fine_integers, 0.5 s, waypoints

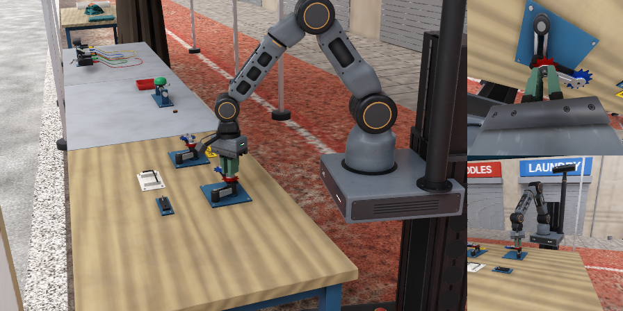R 462 -32 85, 0 0 -100, 73 -68 0, 13. Base. Camera 547 1387 698, -6 -93 -37, -100 8 -4
46159,-3241,8475,-28808,-12459,-33,1254,0,0,0

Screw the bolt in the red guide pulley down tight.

46150,-3235,8052,-21645,-22767,-132,1254,-1,0,-1
